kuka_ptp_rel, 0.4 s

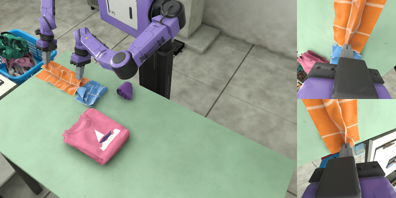R joints 43 87 107 131 -114 -61 -25, 416 -312 854, 40 6 -92, 91 13 40, 2. L joints 72 2 78 102 -96 -112 60, 374 -89 856, 40 6 -91, -90 -14 -41, 2. Torso joints 782. Base. Camera 878 828 1835, -48 -43 -76, -66 75 0

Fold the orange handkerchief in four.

R: PTP_REL {A1 0.79, A2 -2.88, A3 -0.13, A4 -2.99, A5 5.38, A6 -4.03, A7 -1.90}
R: GRIP(0.0)
L: PTP_REL {A1 -2.05, A2 0.73, A3 1.03, A4 -1.58, A5 -0.11, A6 1.98, A7 -3.30}
L: GRIP(1.2)
